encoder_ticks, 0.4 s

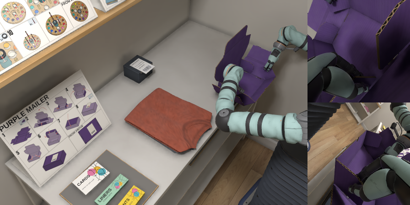R joints 30 51 -10 98 125 -106 -38, 458 -265 66, 13 6 -99, -11 99 5, 0, tips 14 35 104, 17 45 106, 3 42 103. L joints 67 29 -60 86 82 -74 0, 523 -3 28, 20 20 -96, -17 97 17, 0, tips 13 -33 104, 17 -43 105, 5 -43 104. Torso joints 239. Base. Camera -23 1058 1140, 49 -48 -72, -70 -71 0
2390,2625,1929,3164,3467,843,1618,0,14,35,104,17,45,106,3,42,103,2805,2381,1366,3032,2981,1205,2050,0,13,-33,104,17,-43,105,5,-43,104,239,0,0,2048

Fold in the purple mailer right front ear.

2471,2600,1865,3063,3497,800,1614,0,18,69,81,15,19,90,4,33,98,2805,2378,1364,3024,2984,1204,2045,0,18,-70,80,16,-19,92,4,-34,100,239,0,0,2048
